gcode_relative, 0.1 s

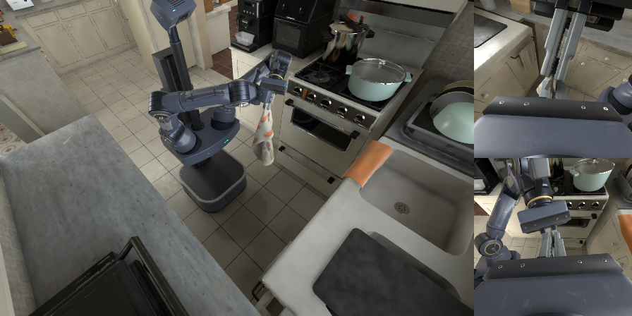R 454 114 1143, -11 86 -50, 99 13 0, 5. L 458 100 1084, 32 -78 -53, -93 -38 0, 7. Camera 939 -495 1665, -49 40 -77, 69 72 -6

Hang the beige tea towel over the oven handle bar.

T1 G91 G1 X-0.2 Y-0.8 Z0.2 A0.0 B0.0 C0.0 S39.8
T2 G91 G1 X0.0 Y0.0 Z0.0 A0.0 B0.0 C0.0 S0.0
